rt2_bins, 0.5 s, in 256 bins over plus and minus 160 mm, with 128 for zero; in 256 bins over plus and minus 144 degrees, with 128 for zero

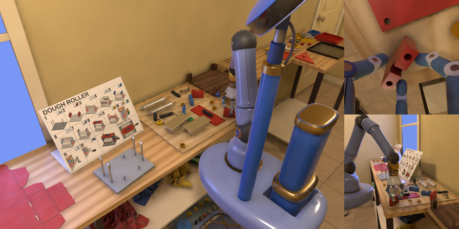R 340 -261 52, 0 -1 -100, 64 -77 1, 46, tips 0 -31 147, 26 15 147, -27 16 147. Base. Camera -395 796 909, 62 -53 -58, -66 -75 -1

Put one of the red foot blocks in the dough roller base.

0 128 128 123 128 128 128 189 128 133 128 123 126 128 132 125 128 128 128 128
